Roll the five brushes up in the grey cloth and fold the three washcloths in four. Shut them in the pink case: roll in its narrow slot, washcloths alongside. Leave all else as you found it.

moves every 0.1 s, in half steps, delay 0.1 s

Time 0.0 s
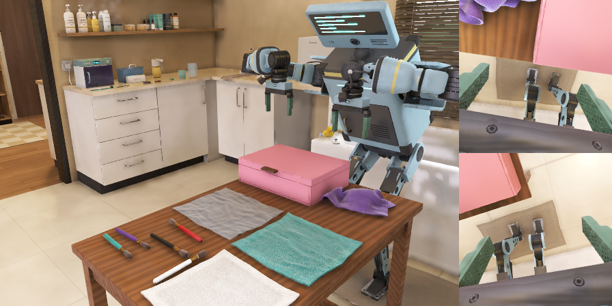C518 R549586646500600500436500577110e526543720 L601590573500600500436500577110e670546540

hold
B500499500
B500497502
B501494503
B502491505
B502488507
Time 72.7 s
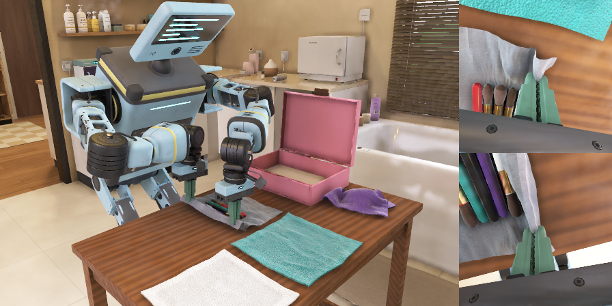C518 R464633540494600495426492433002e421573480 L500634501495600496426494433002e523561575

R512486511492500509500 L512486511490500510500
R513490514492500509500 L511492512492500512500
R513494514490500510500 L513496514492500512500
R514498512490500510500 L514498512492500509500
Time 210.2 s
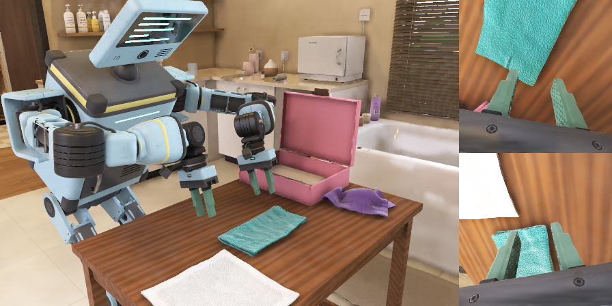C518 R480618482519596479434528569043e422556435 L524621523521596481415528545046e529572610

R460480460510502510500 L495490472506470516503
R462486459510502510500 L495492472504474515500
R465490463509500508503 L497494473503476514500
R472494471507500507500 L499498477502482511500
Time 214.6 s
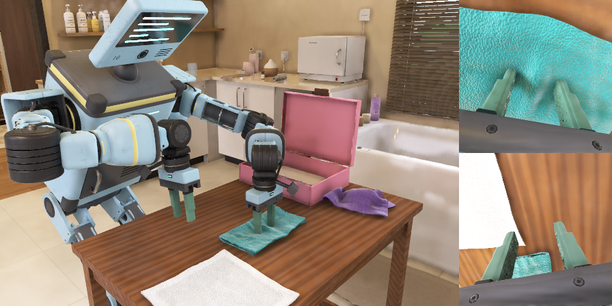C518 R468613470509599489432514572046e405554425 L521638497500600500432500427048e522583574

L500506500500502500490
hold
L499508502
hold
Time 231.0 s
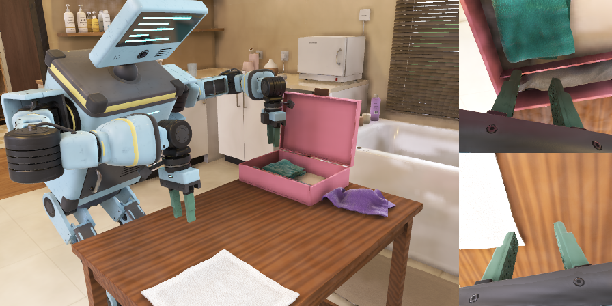C518 R468613470509599490432513572046e405554425 L538605595502600499533499405039e501555665

L490492447502524501500
L492496455501518503500
L492498465502514501500
L495500482
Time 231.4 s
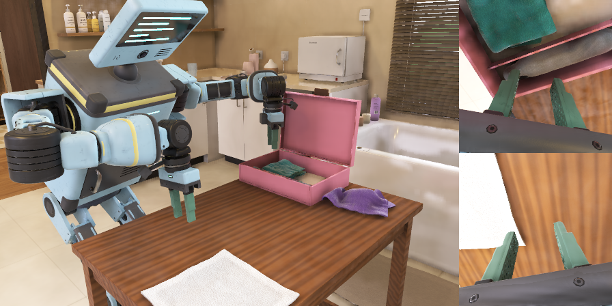C518 R468613470509599490432513572046e405554425 L536603585500600501517501401039e509560657

hold
hold
L516502480498508499500
L535502456498516496500
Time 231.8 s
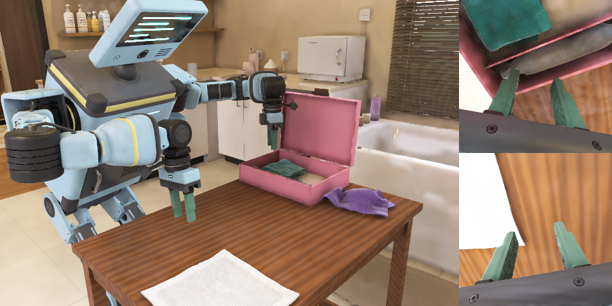C518 R468613470509599490432513572046e405554425 L536603583500600501515501401039e511561655

L552502432500522493500
R500500500 L564504418500528490500
L572506414498532489500e545518414
L572506416498532489500e537510419
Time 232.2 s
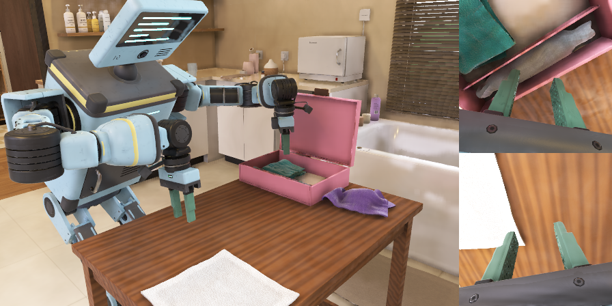C518 R468613470509599490432513572046e405554425 L548604568505600500496500400039e520567641

L573506419499532487500e531508420
L573510419499530487500
L575512420498528489500
L575516423497528491500
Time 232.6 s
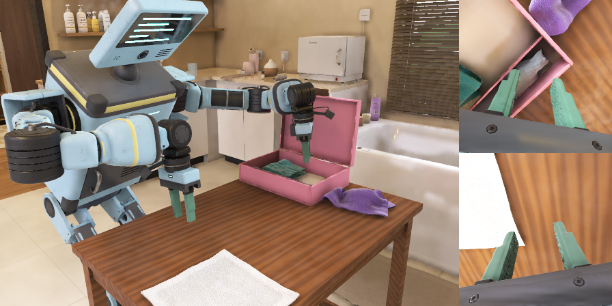C518 R468613470509599490432513572046e405554425 L564606550513599497474500404039e527569624

L577524427495526489500
L577532431495524489500
L571538440497520491500
L562538448497516491500
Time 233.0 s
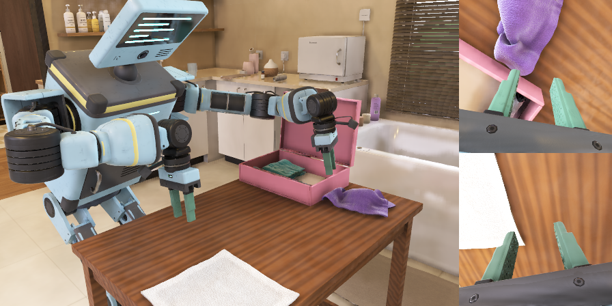C518 R468613470509599490432513572046e405554425 L579611535517598491456500410039e529571606

L549530461497514493500e498496450
L538522473496510495500e498498460
L522510486498506496500e498500479
L507506497
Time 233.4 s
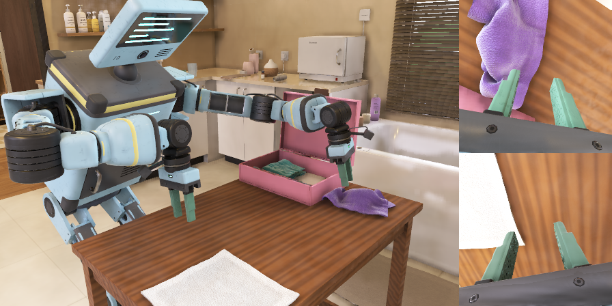C518 R468613470509599490432513572046e405554425 L589617527520597488448500414039e529571594

hold
hold
L503516499503502499500
L504532501507506500495
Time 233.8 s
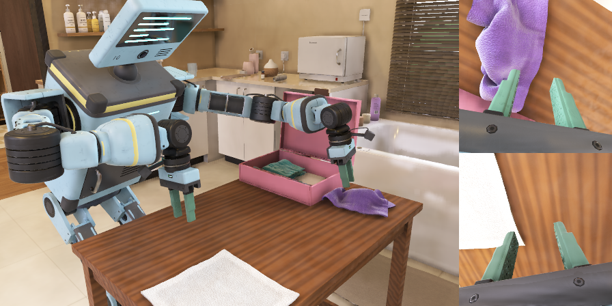C518 R468613470509599490432513572046e405554425 L589617527521597488447501415039e529571593

L506550502509512501500
L507560505510514500500
L505566503509512501500
L503564502506508502500
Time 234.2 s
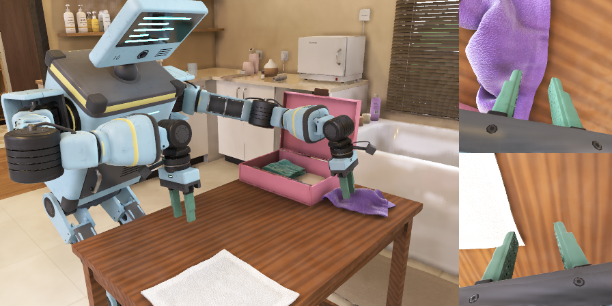C518 R468613470509599490432513572046e405554425 L591629528519598493441506420034e528574589

L502548501503506502500
L499532502
L500514500
hold
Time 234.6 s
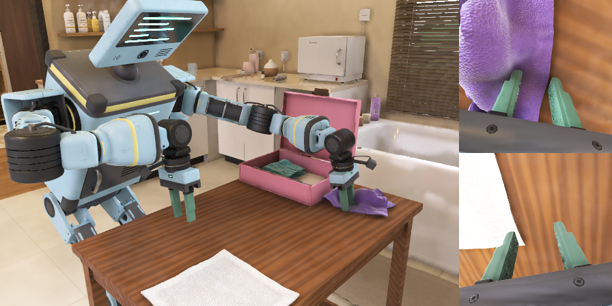C518 R468613470509599490432513572046e405554425 L591638528518598495438507422034e526578585

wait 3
L500502500
L500504500
L500506500
L502506501
hold
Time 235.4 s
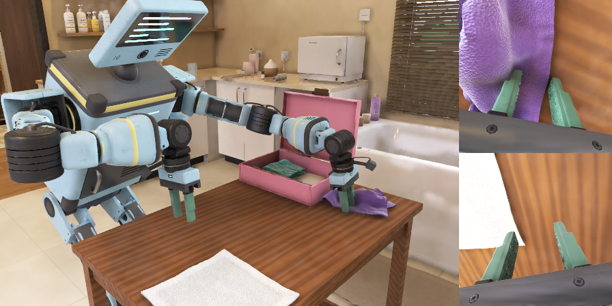C518 R468613470509599490432513572046e405554425 L591639528518598495438507422034e526579585

L500504500
L500506500
hold
L500506500500500500490
L500506500500500500490
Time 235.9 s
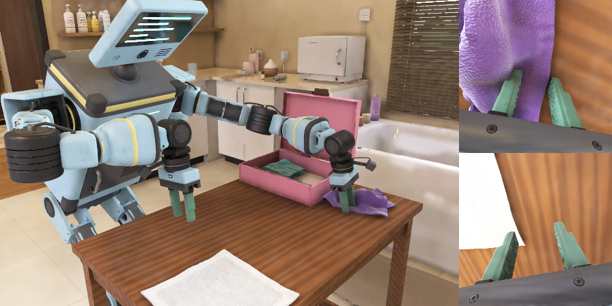C518 R468613470509599490432513572046e405554425 L591639528518598495438507422033e526579585

hold
hold
L500508500501500503494
hold
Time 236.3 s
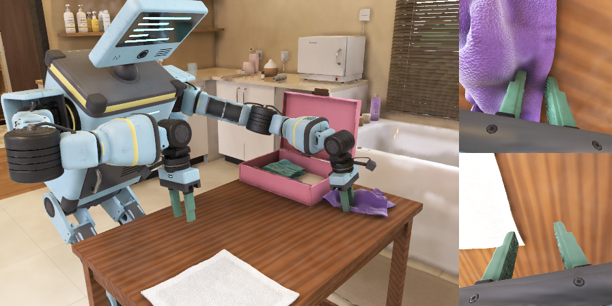C518 R468613470509599490432513572046e405554425 L591639528519598495438508422020e526579585

hold
L498506499
L498506499500500500493
hold
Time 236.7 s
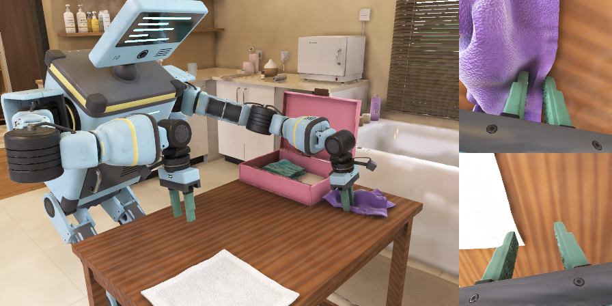C518 R468613470509599490432513572046e405554425 L591639529518598495438508422014e526578584

L498508496
hold
L498506496499500502494
L497506498499500502494
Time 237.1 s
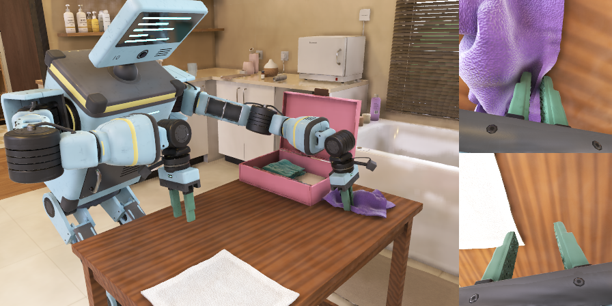C518 R468613470509599490432513572046e405554425 L591639528518598496438508422007e526578584

hold
hold
L498508499
hold
hold
L498506499
hold
L498508499
hold
hold
L498506499
hold
L498508499
hold
hold
hold
L498506499
hold
hold
L498508499
hold
hold
hold
L498506499
hold
hold
L498508499
hold
hold
L498506499
hold
L498508499
hold
hold
hold
L498506499
hold
hold
L498508499
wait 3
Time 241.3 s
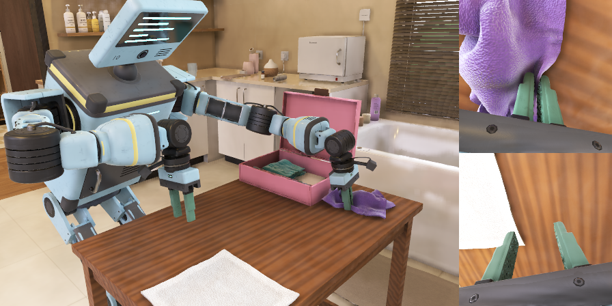C518 R468613470509599490432513572046e405554425 L591639528518598495438508422006e526579584

L498506499
hold
hold
L498508499
hold
hold
L498506499
hold
L498508499
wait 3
L498492496
L497474493499502502500
L494456488500502500490
L490446483
L482444473505502496500
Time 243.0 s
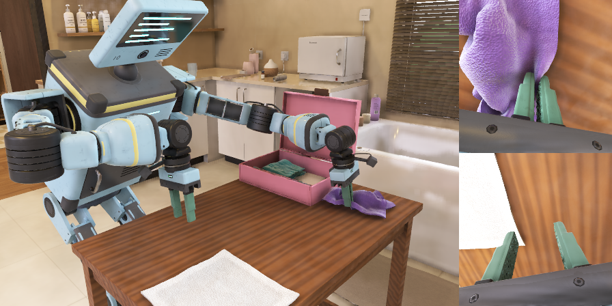C518 R468613470509599490432513572046e405554425 L591634527518598495437507422005e527577585

L475450466508502496500
L467460460511502495500
L462470459511502495500
L461482458509504494500
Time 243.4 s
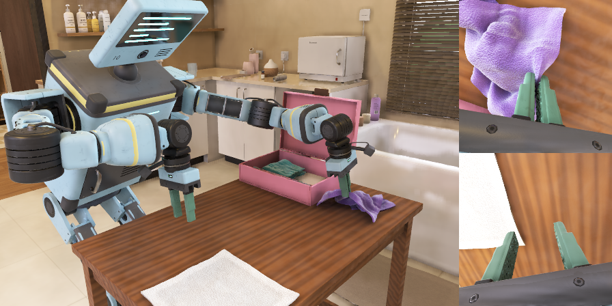C518 R468613470509599490432513572046e405554425 L585623520521598500437513424005e527573581

L460494460508504496500
L457500460508504498500
L455500459507506500500
L454500458506506499500e491496472
